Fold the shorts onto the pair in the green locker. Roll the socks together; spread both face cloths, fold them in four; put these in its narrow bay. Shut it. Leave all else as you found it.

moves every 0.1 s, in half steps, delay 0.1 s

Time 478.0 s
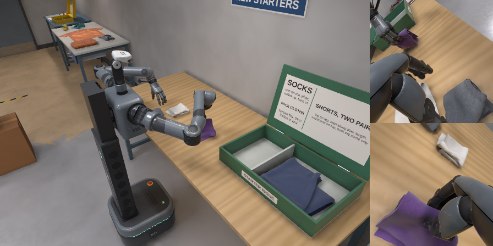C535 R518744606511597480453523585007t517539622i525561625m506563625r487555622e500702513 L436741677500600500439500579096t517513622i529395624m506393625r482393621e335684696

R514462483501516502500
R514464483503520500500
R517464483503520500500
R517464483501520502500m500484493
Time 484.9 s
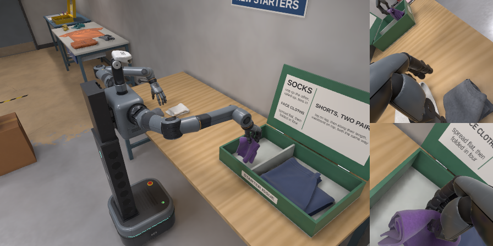C535 R579730531495600497584506555005t509539621i524557624m506563626r487556622e478675489 L436741677500600500439500579096t517513622i529395624m506393625r482393621e335684696

R495532504497500505500
R500532506495502507500t513536481
R505530506495502507500e516522507
R509528508495500507500e522528510
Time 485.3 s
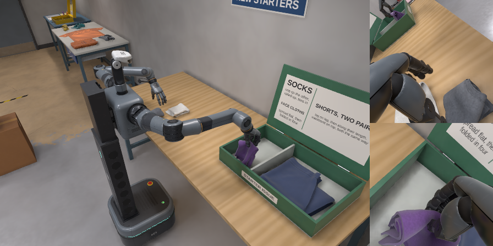C535 R579737532490599494583511554005t509538621i524557624m506563626r487556622e480679490 L436741677500600500439500579096t517513622i529395624m506393625r482393621e335684696

R511526509495500507500
R511530509495500507500
R513528510495500507500
R513528510495500507500
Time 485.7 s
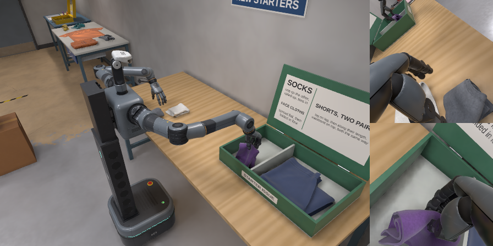C535 R581743534485598491582518554005t509538621i524557624m506563626r487556622e486686493 L436741677500600500439500579096t517513622i529395624m506393625r482393621e335684696

R515528511495500507500
R515528511495502507500
R516526510495502507500m500483493
R517524511495500507500
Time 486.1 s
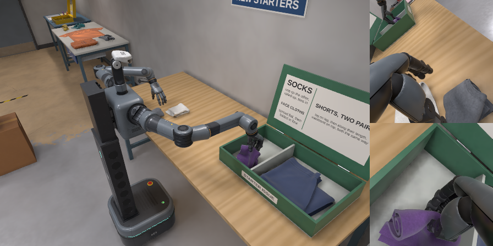C535 R584749536480597487581524553005t509538622i524557624m506563626r487555622e491693498 L436741677500600500439500579096t517513622i529395624m506393625r482393621e335684696

R516524513495500507500i498479490
R516524513495500507500
R519524513495500507500
R520524512494500508500m500483493
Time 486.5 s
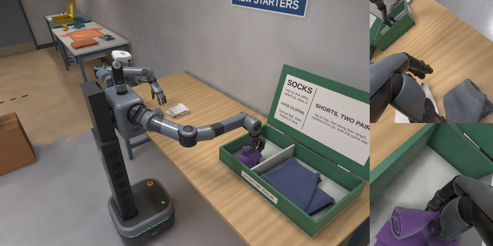C535 R588754538475595484580530552005t509537622i524556624m506562626r487555621e496699506 L436741677500600500439500579096t517513622i529395624m506393625r482393621e335684696

R520522514494500508500i498479490
R520520514494500505500t513538480
R515514511495500504500
R508510506m500483493
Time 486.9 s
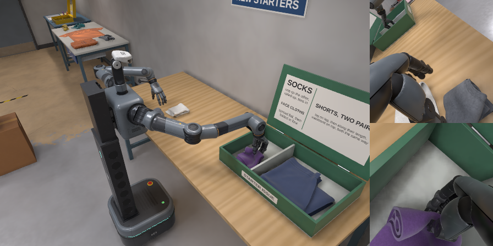C535 R592758541470593481578536551005t509537622i524556624m506562625r487555621e502702516 L436741677500600500439500579096t517513622i529395624m506393625r482393621e335684696

R505506503497502503500
hold
hold
R500500500
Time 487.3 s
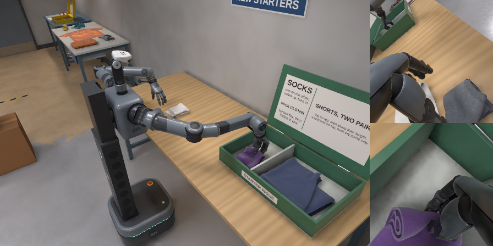C535 R593759541469593480578537550005t509537622i524555624m506562626r487555621e503702519 L436741677500600500439500579096t517513622i529395624m506393625r482393621e335684696

R500500500500498500500i498479490
hold
R500500500500500500500
hold
R504502502t511530487i499485493m500487495r500497498
